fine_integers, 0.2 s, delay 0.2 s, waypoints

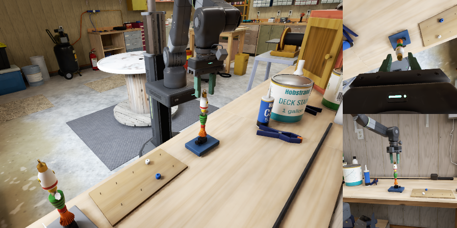R 565 -229 238, 0 0 -100, -16 -99 0, 45. Camera 1022 -670 495, -74 48 -48, 56 82 -4
56543,-22912,23820,-31298,2462,8,4518

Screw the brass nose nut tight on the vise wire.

56547,-22902,28820,-31325,2454,-13,4518
